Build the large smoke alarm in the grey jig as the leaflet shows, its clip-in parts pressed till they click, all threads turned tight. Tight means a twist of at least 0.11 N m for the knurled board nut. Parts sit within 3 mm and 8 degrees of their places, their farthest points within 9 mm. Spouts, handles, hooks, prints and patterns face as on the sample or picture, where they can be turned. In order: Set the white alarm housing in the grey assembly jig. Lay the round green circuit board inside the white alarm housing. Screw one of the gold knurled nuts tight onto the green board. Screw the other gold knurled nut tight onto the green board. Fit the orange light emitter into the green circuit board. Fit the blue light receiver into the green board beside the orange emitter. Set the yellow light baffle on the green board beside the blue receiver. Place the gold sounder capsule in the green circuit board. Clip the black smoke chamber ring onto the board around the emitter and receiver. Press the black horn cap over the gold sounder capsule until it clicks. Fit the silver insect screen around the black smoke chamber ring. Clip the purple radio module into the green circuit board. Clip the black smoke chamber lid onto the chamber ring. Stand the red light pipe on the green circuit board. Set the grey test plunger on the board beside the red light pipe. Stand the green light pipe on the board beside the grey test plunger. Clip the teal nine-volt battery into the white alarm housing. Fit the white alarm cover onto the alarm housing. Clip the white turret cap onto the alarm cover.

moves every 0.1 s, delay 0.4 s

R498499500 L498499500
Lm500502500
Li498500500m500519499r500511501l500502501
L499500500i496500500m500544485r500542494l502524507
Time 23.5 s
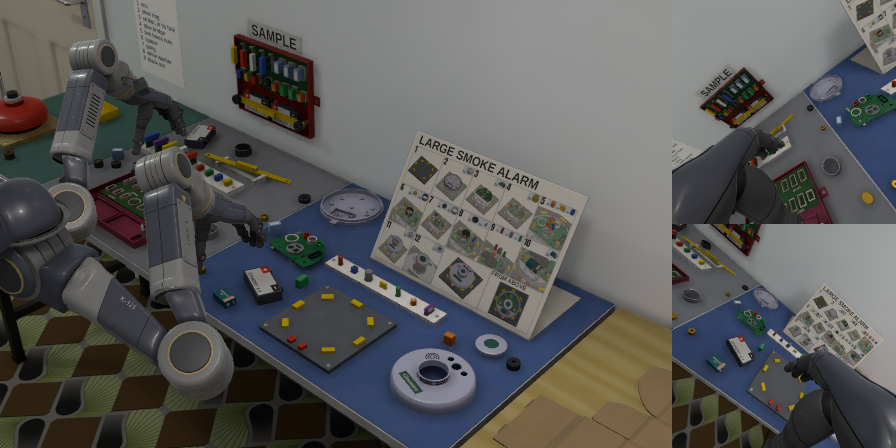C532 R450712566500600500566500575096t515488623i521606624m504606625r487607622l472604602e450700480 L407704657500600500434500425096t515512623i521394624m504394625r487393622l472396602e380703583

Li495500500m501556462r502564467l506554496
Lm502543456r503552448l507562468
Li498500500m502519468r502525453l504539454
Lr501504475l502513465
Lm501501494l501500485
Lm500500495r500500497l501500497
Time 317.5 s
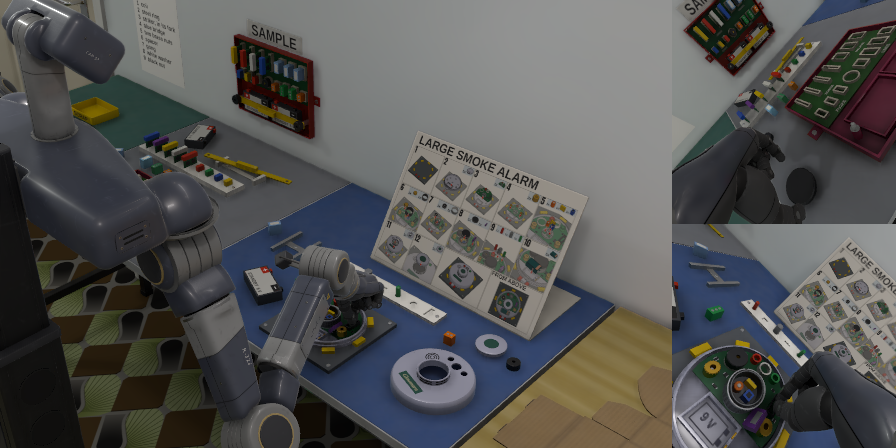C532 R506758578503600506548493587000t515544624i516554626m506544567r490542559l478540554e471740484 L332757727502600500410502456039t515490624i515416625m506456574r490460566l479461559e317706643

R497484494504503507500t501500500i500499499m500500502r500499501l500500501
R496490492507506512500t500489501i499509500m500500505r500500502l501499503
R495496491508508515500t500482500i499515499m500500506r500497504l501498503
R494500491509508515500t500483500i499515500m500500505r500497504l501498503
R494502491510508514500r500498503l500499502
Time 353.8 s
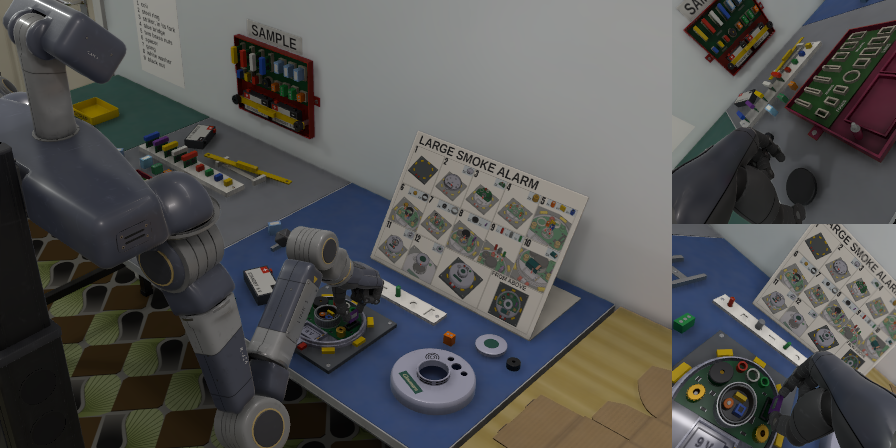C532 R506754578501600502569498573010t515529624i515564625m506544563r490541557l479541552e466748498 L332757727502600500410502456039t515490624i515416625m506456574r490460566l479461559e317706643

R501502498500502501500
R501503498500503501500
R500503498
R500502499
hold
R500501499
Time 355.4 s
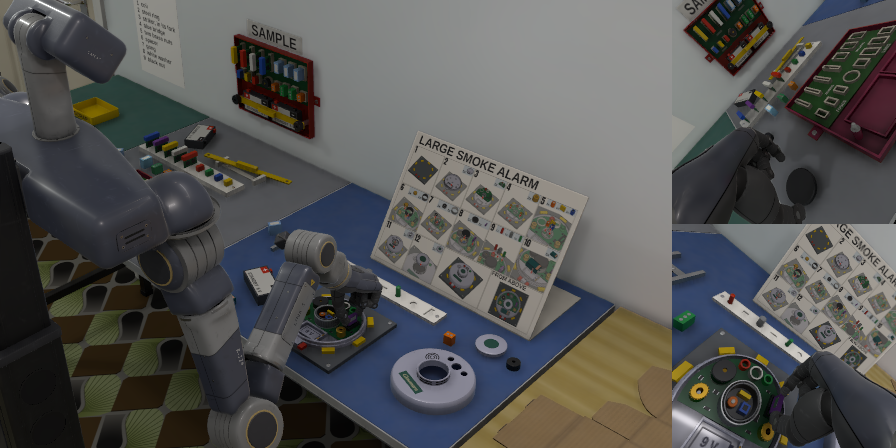C532 R505756578500600501570499571011t514530624i515565626m506545562r490542556l478542551e463749499 L332757727502600500410502456039t515490624i515416625m506456574r490460566l479461559e317706643

Rm500499502r500499502l500499501
Rm500498507r500499504
R500497499t501499500m500499508l500498505
R500494499m500499508r500499506l500499504
R500492500
R500493499r500499505l501500502
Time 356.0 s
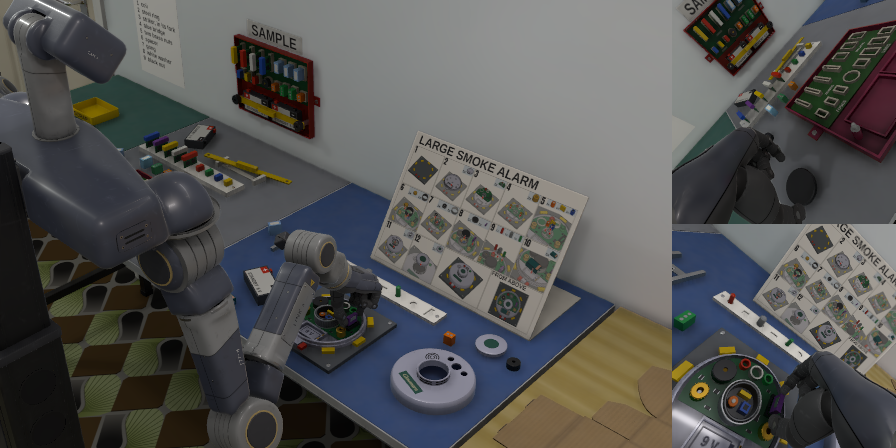C532 R505756578500600501570499571016t514526624i515568625m506545563r490542556l478541551e463750499 L332757727502600500410502456039t515490624i515416625m506456574r490460566l479461559e317706643

R500496499m500500502r500500502
R500498499r500500502l500500502
Rm500501502l500500502
Rt500504500i500495500l500499502
Rt500505500i500494500
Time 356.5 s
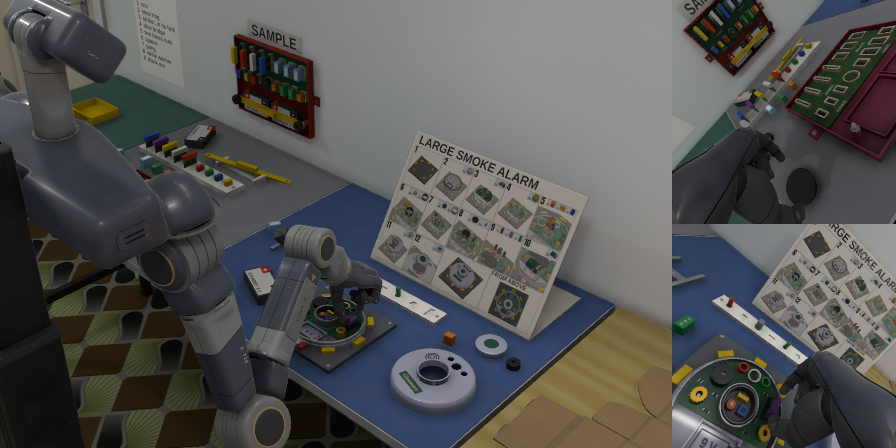C532 R505753578500600501570499571016t515525624i515569626m506543572r490540564l478540556e466748499 L332757727502600500410502456039t515490624i515416625m506456574r490460566l479461559e317706643

Ri500494500
Rt500504500i501495500
Rt500504500i500497500
Rt500503499i501495499m500500499
Rt500502500i500499500m499500500
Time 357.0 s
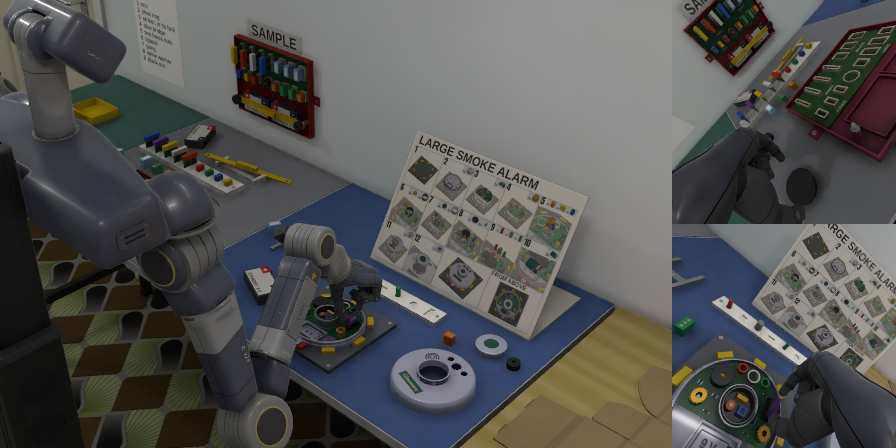C532 R505753579500600501570499571012t515528624i515565626m506544574r490540566l478539559e467748499 L332757727502600500410502456039t515490624i515416625m506456574r490460566l479461559e317706643

Ri500501500m500499500
Rm500500501
hold
hold
R500501498
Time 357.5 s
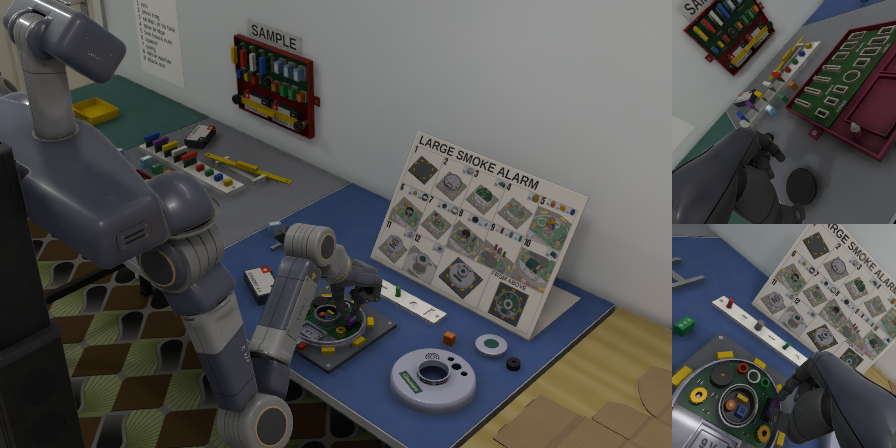C532 R505753579500600501570499571004t515533624i516559625m506544574r490540566l478539559e467748499 L332757727502600500410502456039t515490624i515416625m506456574r490460566l479461559e317706643

R501502498m500500499
R501503498
R500503498
R500504498
R500504499
R500504499
hold
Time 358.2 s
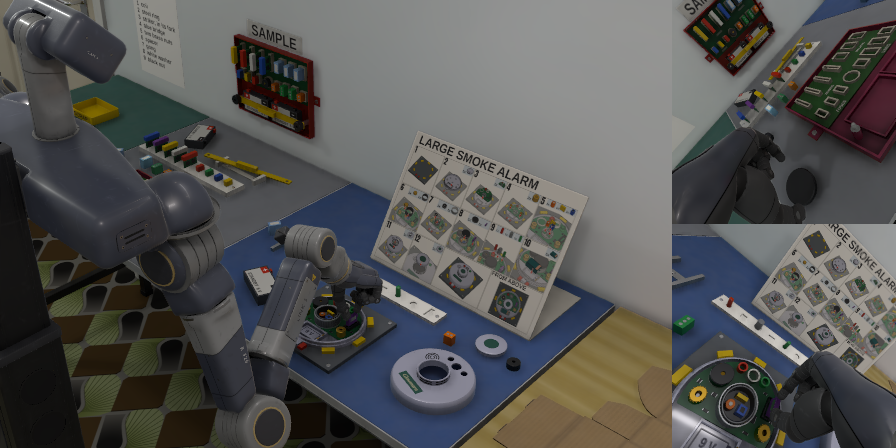C532 R505754578500600501570499571005t515533624i516561625m506544574r490540566l478539559e466749499 L332757727502600500410502456039t515490624i515416625m506456574r490460566l479461559e317706643

hold
R500504499i500499500
R499506499
R499507499e497501499
R499508499
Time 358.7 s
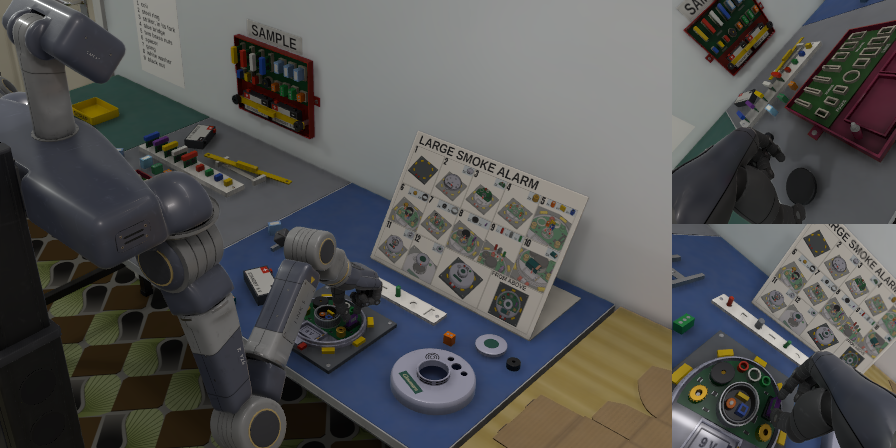C532 R505754578501600502570498571005t515533624i516561625m506544574r490540566l478539559e464749499 L332757727502600500410502456039t515490624i515416625m506456574r490460566l479461559e317706643

R500509499
R500510499i500499500
hold
Ri500497499
Rt500501500i500497499
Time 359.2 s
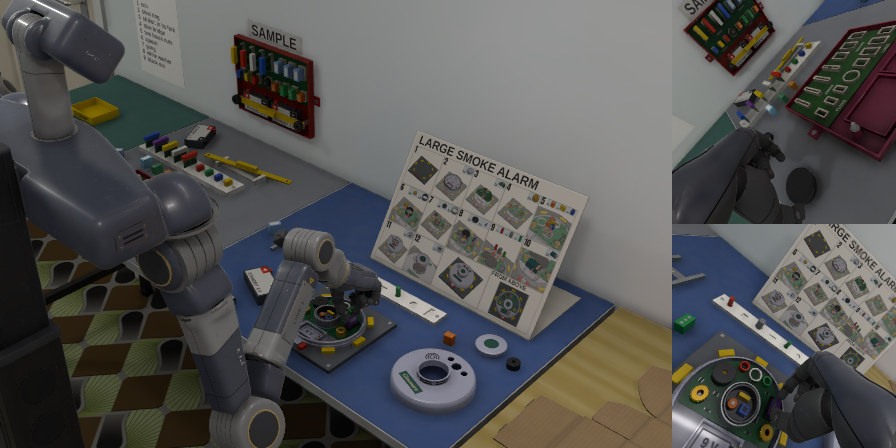C532 R505755578501600502570498571005t515533624i516561626m506544574r490540566l478539559e464749499 L332757727502600500410502456039t515490624i515416625m506456574r490460566l479461559e317706643

Ri500496499
Rt500502500
hold
R500501498t500502499i500497499
R500500498t500501499i500499499
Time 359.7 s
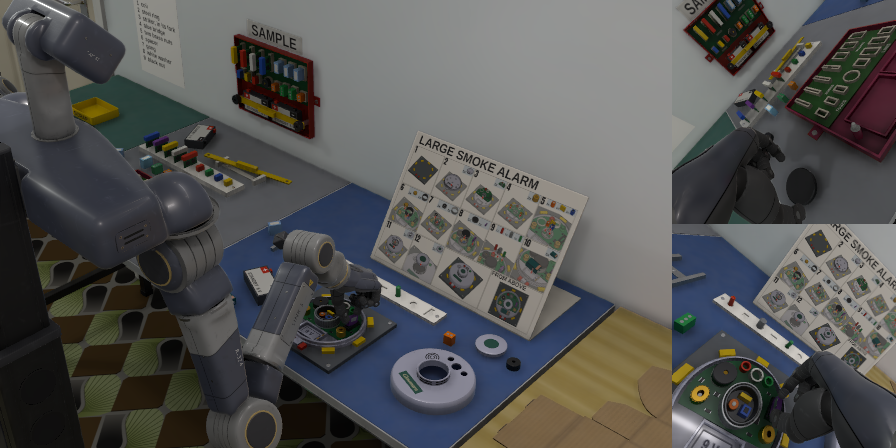C532 R505756579501600503570497571007t515532625i515563626m506544574r490540566l478539559e463750499 L332757727502600500410502456039t515490624i515416625m506456574r490460566l479461559e317706643

R500498498i500499500
R500496498i500499500
R500496498
R500495498
R500494499
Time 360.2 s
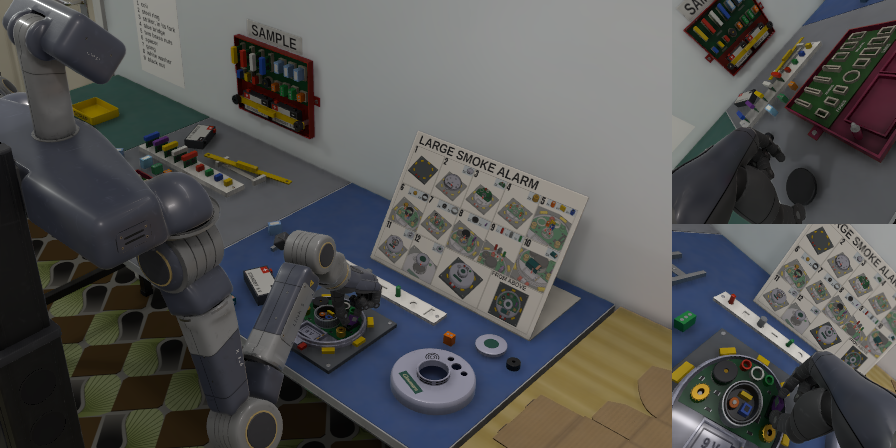C532 R505756579501600502570498571008t515531625i515563625m506544574r490540566l478539559e463750499 L332757727502600500410502456039t515490624i515416625m506456574r490460566l479461559e317706643

R500494499
R500494499t500499500
R501495498
R500497498
hold
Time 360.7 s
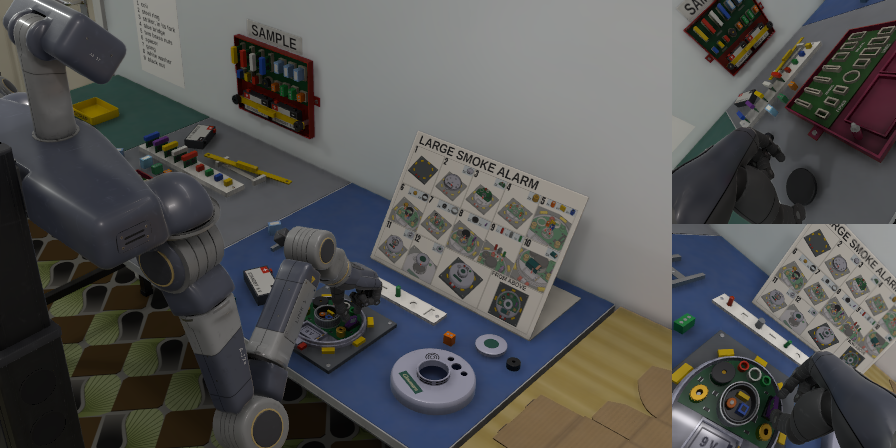C532 R505754578500600501570499571006t515532624i515562626m506544574r490540566l478539559e466749499 L332757727502600500410502456039t515490624i515416625m506456574r490460566l479461559e317706643

hold
Rt500503500i500495500
Rt500504500i501495500
Rt500504500i501494500
Rt500504500i501494500
Rt500504500i500495500
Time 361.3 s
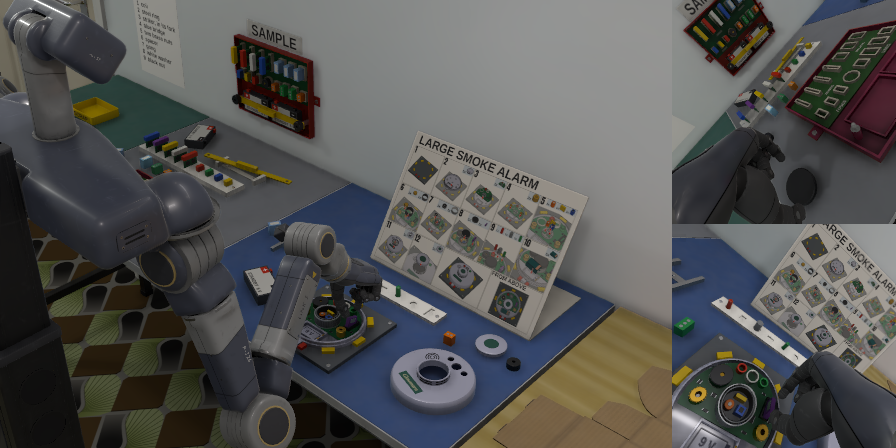C532 R505752578500600501570499571007t515531624i515562626m506544574r490540566l478539559e468748499 L332757727502600500410502456039t515490624i515416625m506456574r490460566l479461559e317706643

Ri501495499
Rt500504500
Rt500504500
Rt500504500i500499500
hold
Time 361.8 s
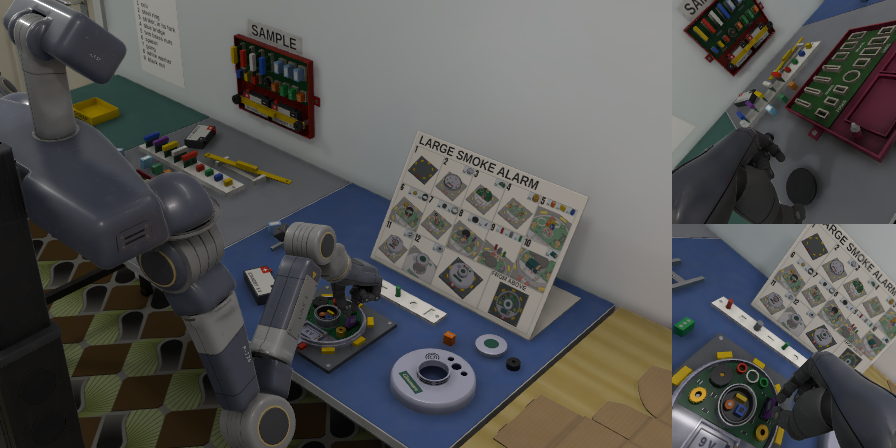C532 R505752578500600501570499571000t515536624i516554626m506544574r490540566l478539559e468748499 L332757727502600500410502456039t515490624i515416625m506456574r490460566l479461559e317706643

Rt500504499i500495499m500500499r500500499
Rt501505498i501494498m500500498r500500498l501501499
Rt500500499i500499499
Rt500491500i499510500m500500501r500500501
Rt500486500i498517500l500500501
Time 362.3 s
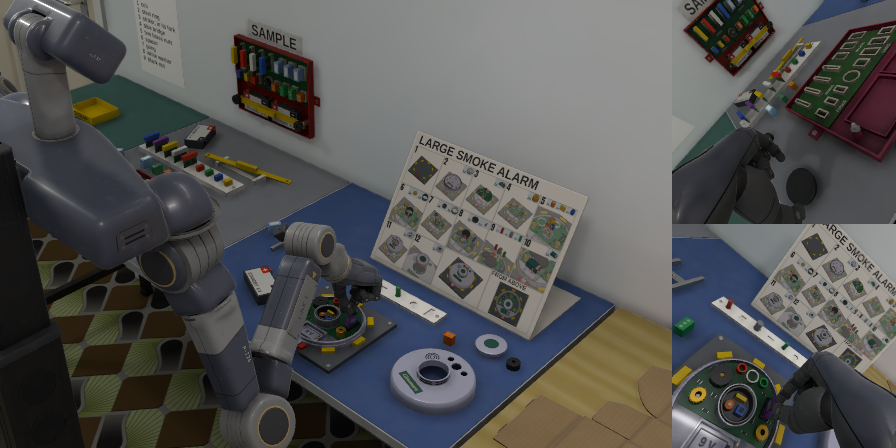C532 R505752578500600501570499571000t515540625i517553626m506544574r490540566l478539559e468748499 L332757727502600500410502456039t515490624i515416625m506456574r490460566l479461559e317706643

Rt500486500
hold
hold
hold
Ri500501500
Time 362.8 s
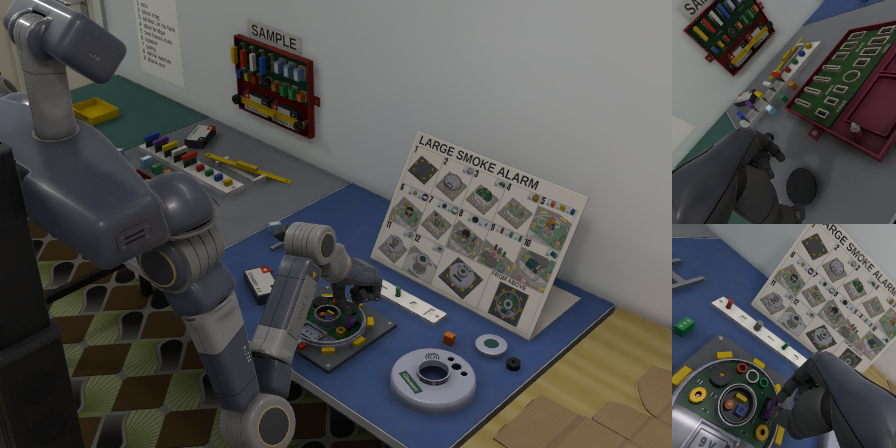C532 R505752578500600501570499571003t515533624i516559625m506544574r490540565l479540558e468748499 L332757727502600500410502456039t515490624i515416625m506456574r490460566l479461559e317706643

hold
R500500499500500501500
R501502500497500503500
R502504501494500506500
R502506501492499507500
R502507501492499507500
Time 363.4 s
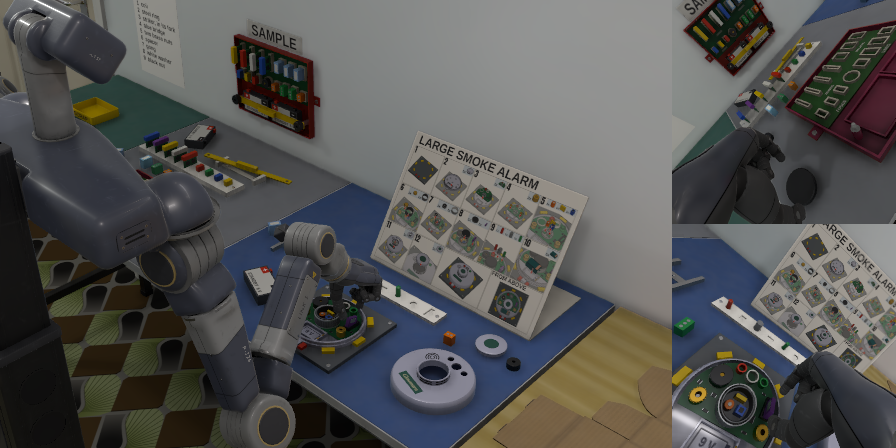C532 R505752578500600501570499571017t515524624i515569625m506544574r490540566l479539559e468748499 L332757727502600500410502456039t515490624i515416625m506456574r490460566l479461559e317706643

R501506500495500505500
R500506499498500502500
R500506499
R500505499
R500503498
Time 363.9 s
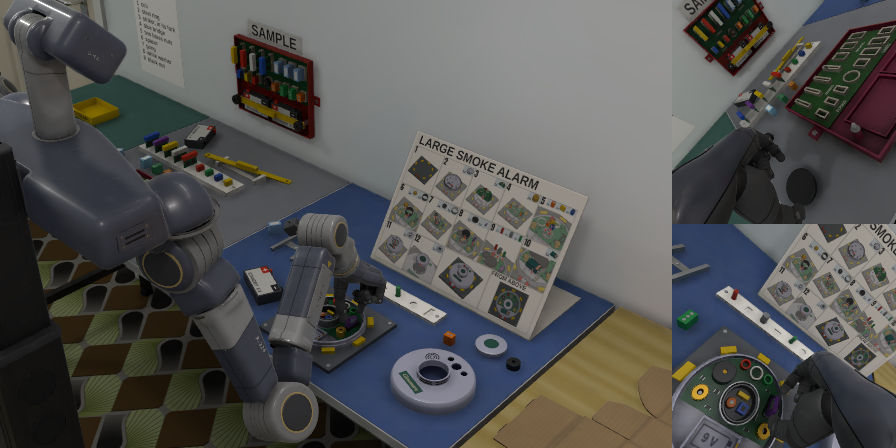C532 R505755579490599491569514571017t515524624i515569625m506544574r490540566l479539559e478744502 L332757727502600500410502456039t515490624i515416625m506456574r490460566l479461559e317706643

hold
hold
Rt500504500i500496500
Rt500510500i500495500
Rt500510500i500495500
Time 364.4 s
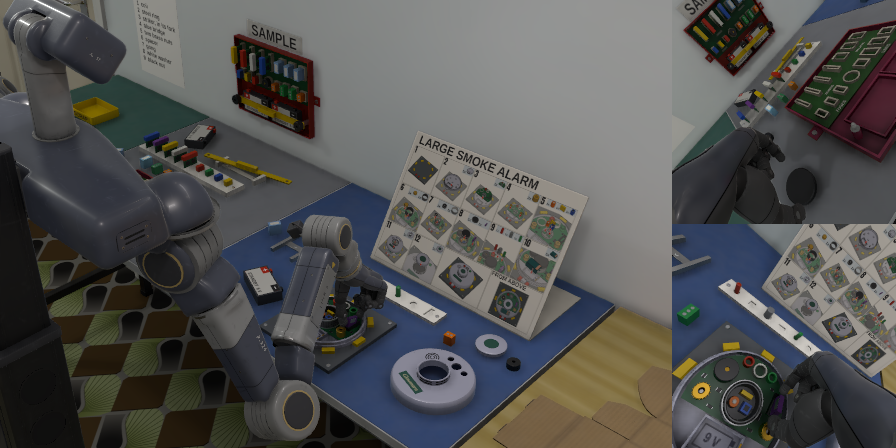C532 R505757579488599489569516571017t515524624i515569625m506544574r490540566l479539559e477744502 L332757727502600500410502456039t515490624i515416625m506456574r490460566l479461559e317706643

Rt500504500i500495500
Rt501501499i501495499
Rt501503499i501493498m500500497r500500497l500500498
hold
R501500500t500508498i501493498m500500497l500500497
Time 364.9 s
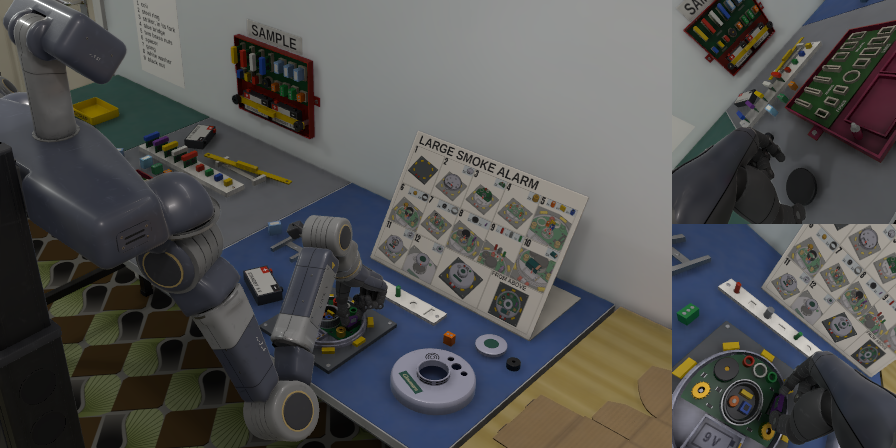C532 R505757579488599489569516571010t515530625i515566626m506544574r490540566l479539559e477744502 L332757727502600500410502456039t515490624i515416625m506456574r490460566l479461559e317706643

Rm500500497r500500497
R501500500m500500497l501501498
R501500500m500500497r500500497l501501498
hold
Rm500500498r500501498l500501498
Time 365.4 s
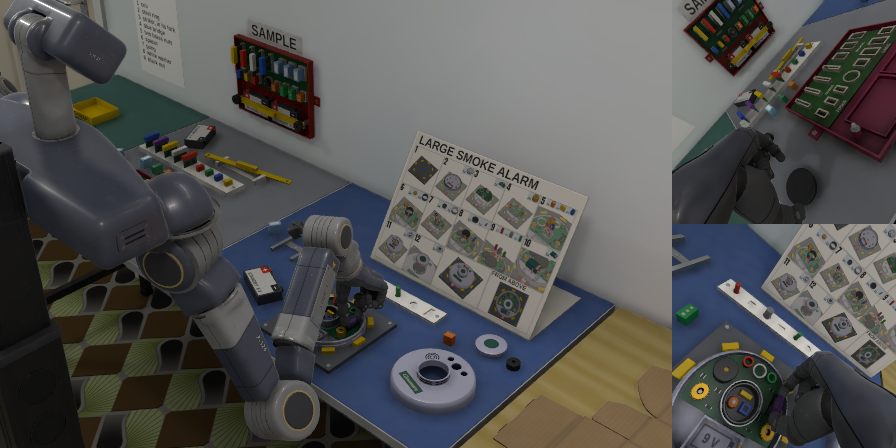C532 R506757579488599489569516571010t515529624i516564625m506544571r490540563l479539557e477744502 L332757727502600500410502456039t515490624i515416625m506456574r490460566l479461559e317706643

hold
hold
R500501498502500498500
R499500497505501497500
R498500497506501496500e482507493
R499500497506501496500
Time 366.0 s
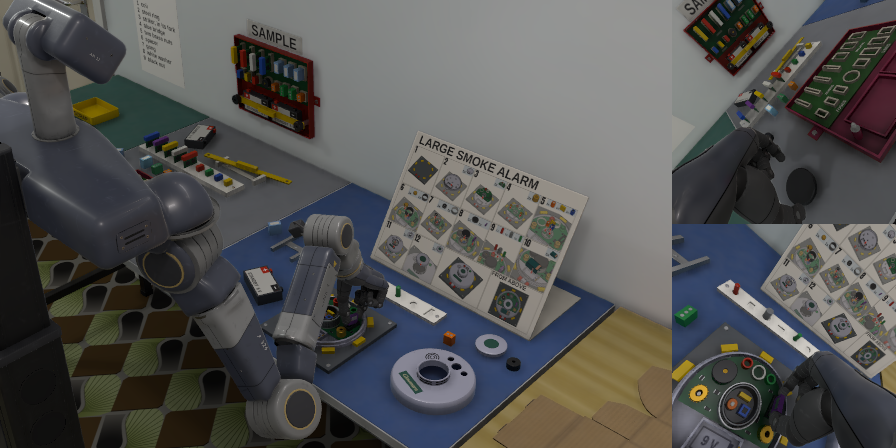C532 R506757579488599489569516571010t515529624i516564625m507544567r490541559l479541554e478744503 L332757727502600500410502456039t515490624i515416625m506456574r490460566l479461559e317706643

R499500497506501496500
R499500497506501496500
R498501497506501496500
R498500497506501496500
R498500497506501496500
